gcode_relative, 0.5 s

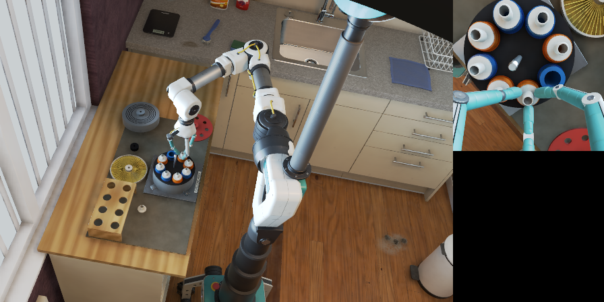R 296 -357 119, 0 0 -100, 24 -97 0, 20, tips 0 -18 198, 14 8 199, -14 8 199. Base. Camera 387 827 1610, -14 -62 -77, -99 5 14

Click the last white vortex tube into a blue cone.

G91 G1 X1.7 Y0.5 Z22.6 A0.2 B-0.4 C-1.2 S26.9
M100 (thumb) 0.0 -2.3 1.0
M100 (index) 2.3 1.0 1.0
M100 (middle) -1.3 0.4 0.0
